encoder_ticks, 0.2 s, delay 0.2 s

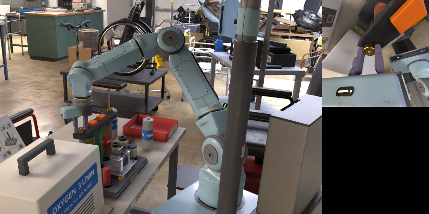R joints 17 40 59 97 -59 76 -134, 537 179 241, 0 -1 -100, -25 -97 1, 25. Torso joints 497. Base. Camera -419 925 735, 59 -74 -32, -77 -64 4
2240,2505,2715,3157,1374,2917,520,25,497,0,0,2048

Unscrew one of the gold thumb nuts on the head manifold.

2240,2505,2715,3157,1375,2917,520,40,497,0,0,2048
